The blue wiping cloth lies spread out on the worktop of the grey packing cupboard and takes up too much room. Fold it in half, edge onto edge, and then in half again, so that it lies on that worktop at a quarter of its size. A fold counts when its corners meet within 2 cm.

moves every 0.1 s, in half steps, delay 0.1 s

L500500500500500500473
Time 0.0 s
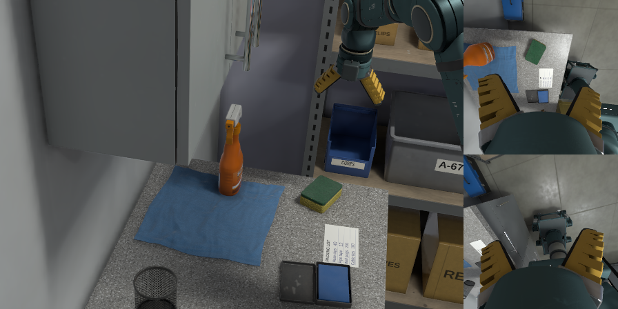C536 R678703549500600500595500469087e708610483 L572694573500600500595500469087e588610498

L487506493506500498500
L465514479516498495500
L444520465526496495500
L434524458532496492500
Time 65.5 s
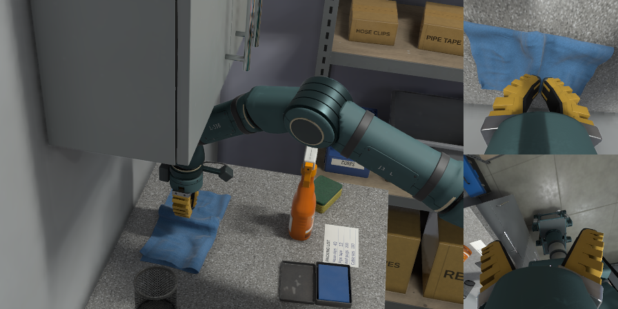C536 R678703549500600500595500469087e708610483 L487748540500600500474500403004e543656495

L500500500500500500540
L500500500500500500531
hold
L500500500
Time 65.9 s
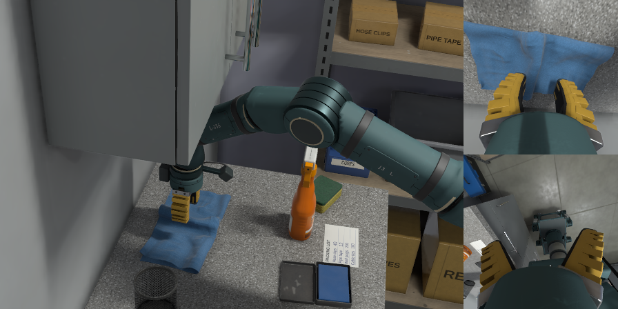C536 R678703549500600500595500469087e708610483 L487748540500600500474500403046e543656495

L501502502
L501514512
L502530522
L501542520
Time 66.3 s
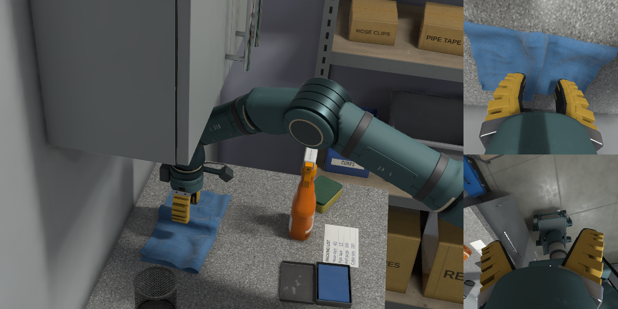C536 R678703549500600500595500469087e708610483 L487750542500600500474500403047e543657496

L499544511
L500540503
L500534500
L501526502
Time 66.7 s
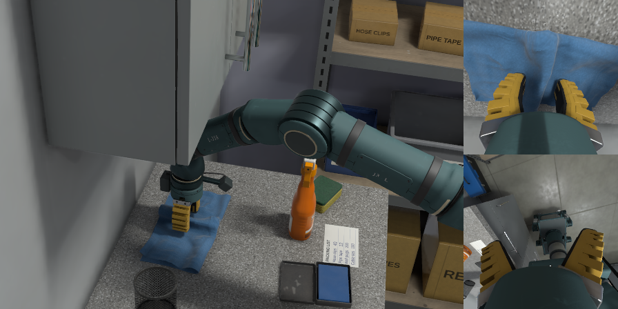C536 R678703549500600500595500469087e708610483 L487759544500600500474500403047e542664499

L501520502
L500510500
L500506497500500500497
hold
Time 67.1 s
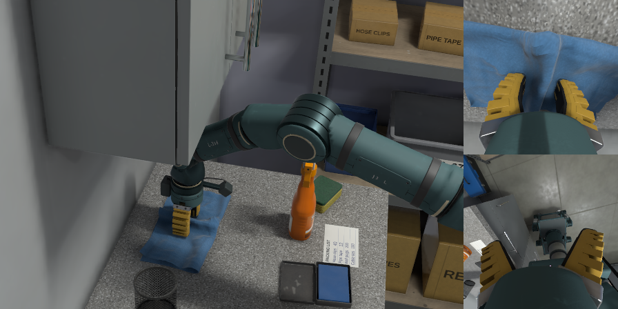C536 R678703549500600500595500469087e708610483 L487761544500600500474500403047e541666499

L500506500500500500490
hold
L502506499499500498490
L502506499499500498490
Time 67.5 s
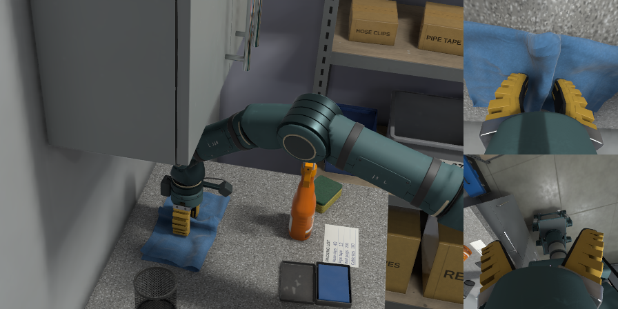C536 R678703549500600500595500469087e708610483 L487761544499600500474500403036e541666499

L500508500500500500490
L500506500500500500490
L502506499500500500490
L502506499499500498490
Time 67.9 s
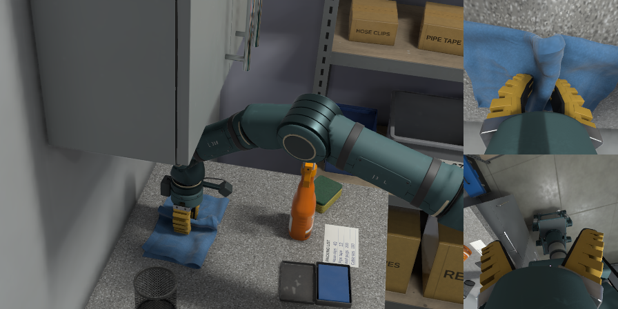C536 R678703549500600500595500469087e708610483 L487761544500600500474500403021e541667499

L502506499499500498492
hold
L500504500500500500493
L500500500500500500493
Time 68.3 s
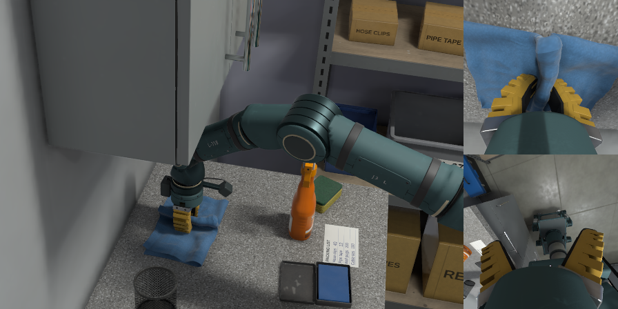C536 R678703549500600500595500469087e708610483 L487762544500600500474500403010e541667499

L500494500500500500506
L500492500
hold
hold
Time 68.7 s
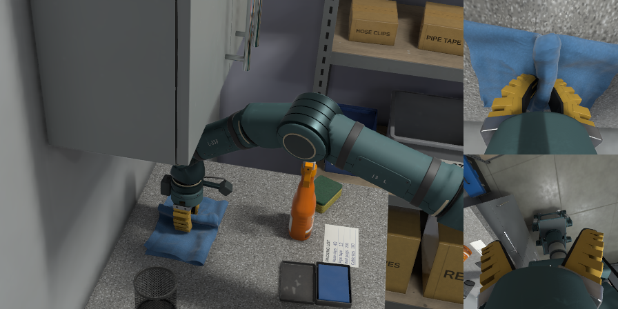C536 R678703549500600500595500469087e708610483 L487761544500600500474500403015e542666499

L500500500502500499492
L500500500500500500492
L499500498500500500492
L500500500
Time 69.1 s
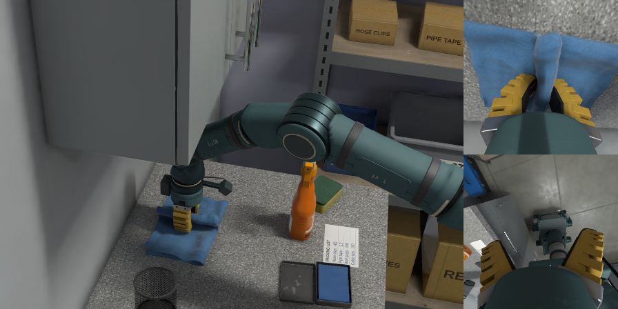C536 R678703549500600500595500469087e708610483 L487761544500600500474500403016e542666499

hold
L500500500500500500495
L500500500
hold
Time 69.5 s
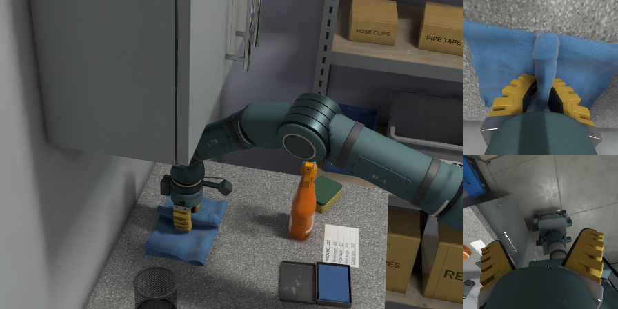C536 R678703549500600500595500469087e708610483 L487761544500600500474500403009e542666499

hold
hold
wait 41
L500494500
L500488500
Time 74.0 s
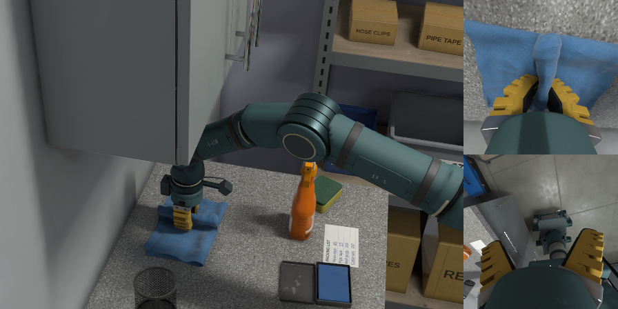C536 R678703549500600500595500469087e708610483 L487761544500600500474500403003e542666499

L500484500
L500488500
L500492500
hold
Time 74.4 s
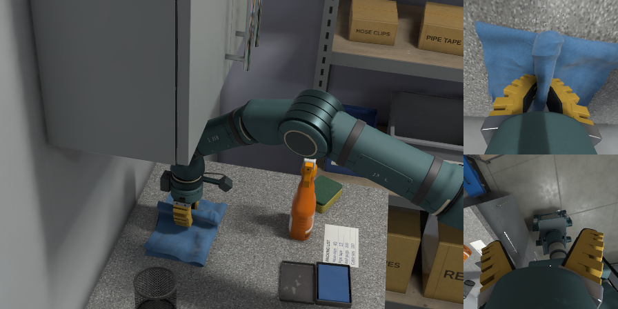C536 R678703549500600500595500469087e708610483 L487758544500600500474500403003e542664499

hold
hold
L500512500
L500520500500500500522
L500518500
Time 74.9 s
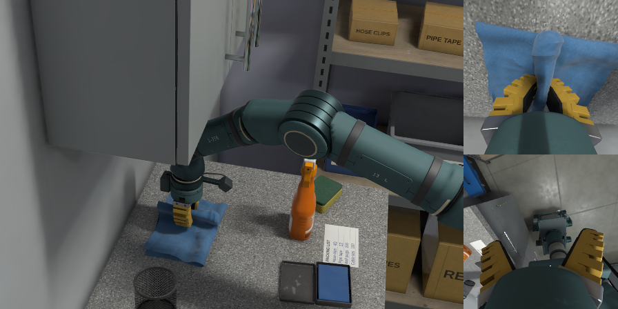C536 R678703549500600500595500469087e708610483 L487759544500600500474500403003e542664499

hold
hold
hold
L498500494
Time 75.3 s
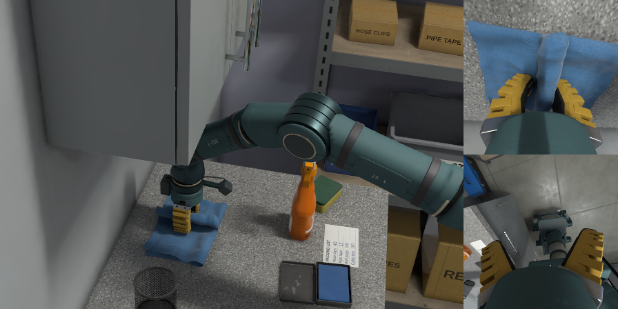C536 R678703549500600500595500469087e708610483 L487760544500600500474500403027e542666499

L497502490
L498506491
L500510497
L500510500
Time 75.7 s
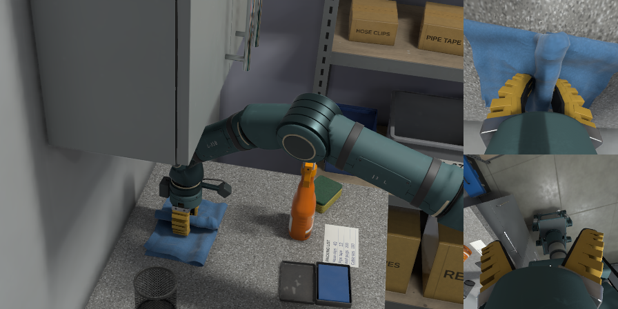C536 R678703549500600500595500469087e708610483 L486761543500600500474500403027e541666498

L500506500500500500496
hold
L500506500500500500490
hold
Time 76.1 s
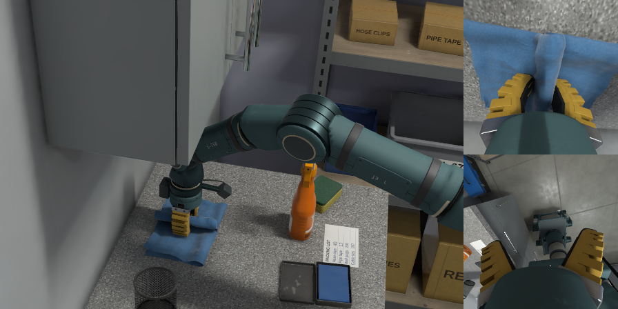C536 R678703549500600500595500469087e708610483 L486761543500600500474500403025e541666498

L502506499499500498490
L502506499499500498490
hold
L501500502
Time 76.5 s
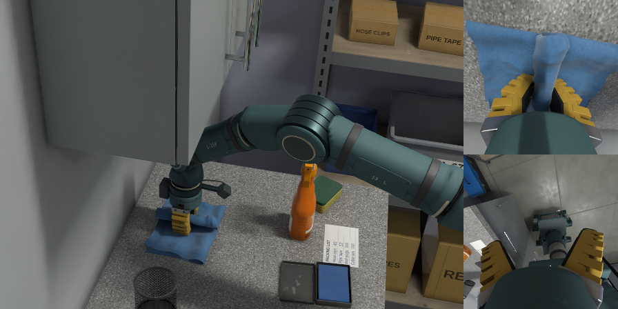C536 R678703549500600500595500469087e708610483 L486762542500600500474500403012e541666498

L501494502500500500494
L501494502500500500494
hold
hold
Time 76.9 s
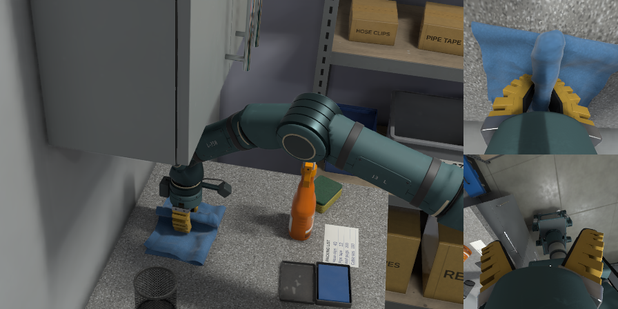C536 R678703549500600500595500469087e708610483 L486761543500600500474500403006e541666498

hold
L500500500500500500490
hold
hold
hold
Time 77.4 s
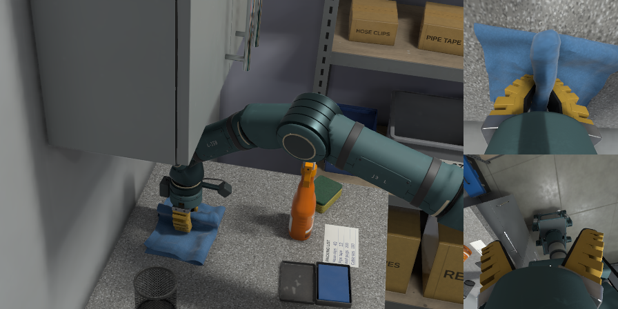C536 R678703549500600500595500469087e708610483 L487761543500600500474500403002e541665498

L500494500
L500488500
L500484500
L500488500
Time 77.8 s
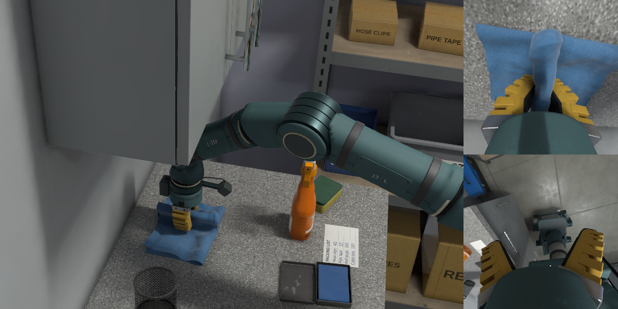C536 R678703549500600500595500469087e708610483 L486760543500600500474500403002e541665498

L500492500
hold
hold
hold
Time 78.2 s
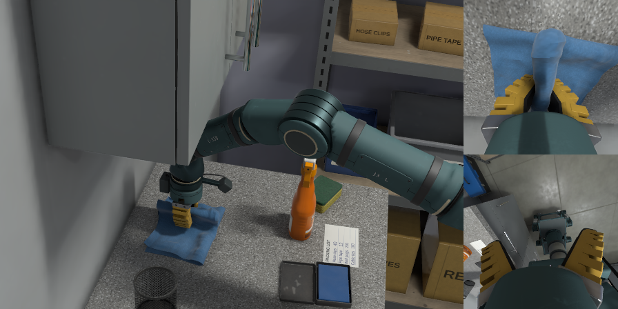C536 R678703549500600500595500469087e708610483 L487758543500600500474500403002e542663498

L498486501506500498500
L500472503512500499500
L500464503514500499500
L504468505513500497500
L501480502509500498500
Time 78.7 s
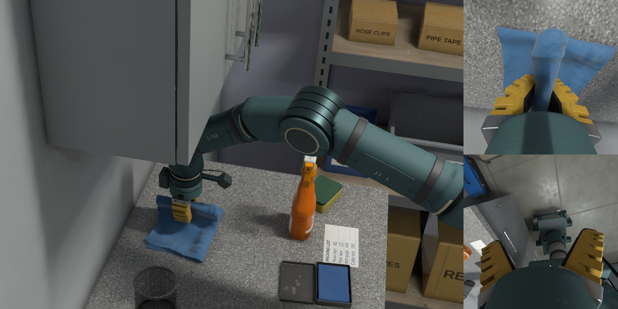C536 R678703549500600500595500469087e708610483 L487753543501600506474506404002e542660495

hold
L500500500
hold
hold
hold
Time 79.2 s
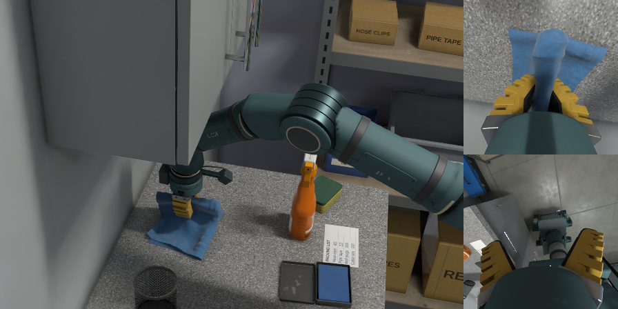C536 R678703549500600500595500469087e708610483 L487751543502599510474510404002e542658493

hold
L502486509509500498500
L505472519518500496500
L505456526523500494500
L509452531526500495500
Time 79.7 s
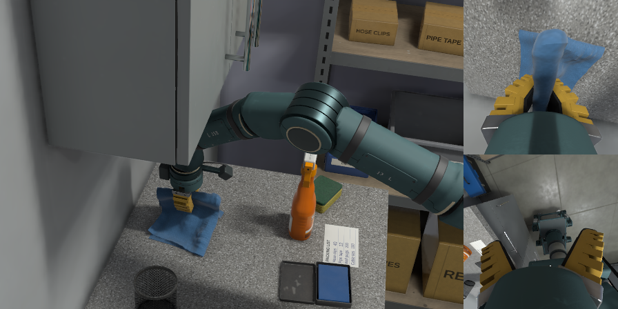C536 R678703549500600500595500469087e708610483 L487747546503598518474518405001e542656491

L510450533529500495500
L511450537531500494500
L509456534526500495500e494494469
L508466529522500495500e492502471
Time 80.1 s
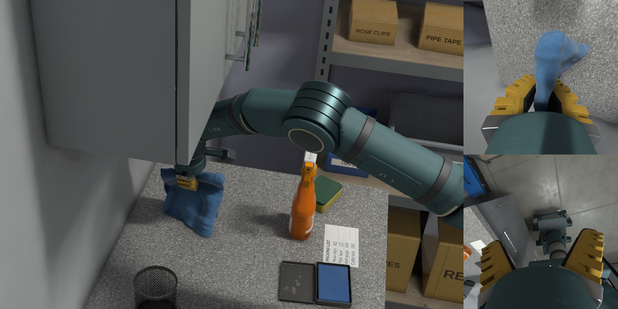C536 R678703549500600500595500469087e708610483 L490736553507592537476538411001e541652485

L507476525515500496500e494504482
L506484521509500498500
L503492513504500499500
hold
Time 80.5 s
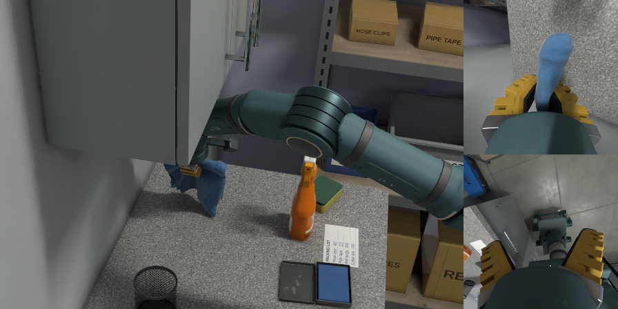C536 R678703549500600500595500469087e708610483 L491732558509589546476546415001e540652482

hold
hold
hold
hold
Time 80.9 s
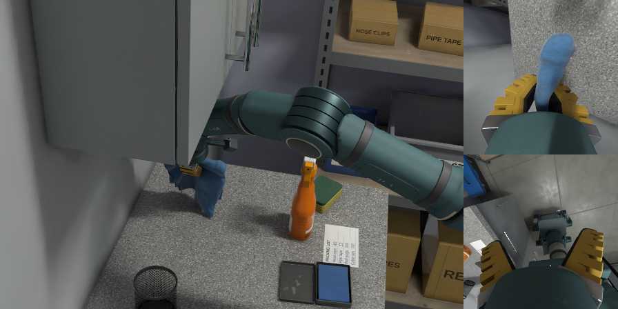C536 R678703549500600500595500469087e708610483 L491732558509588546477547415001e540652482

hold
hold
hold
hold
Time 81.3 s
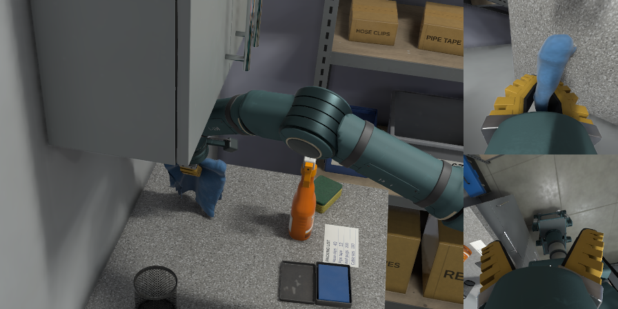C536 R678703549500600500595500469087e708610483 L491732558509588546476547415001e540652482

hold
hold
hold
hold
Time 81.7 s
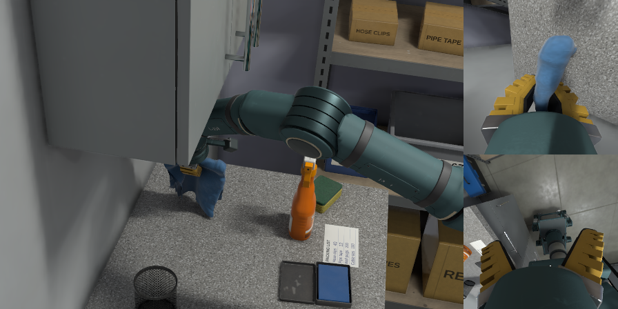C536 R678703549500600500595500469087e708610483 L491732558509588546476547415001e540652482

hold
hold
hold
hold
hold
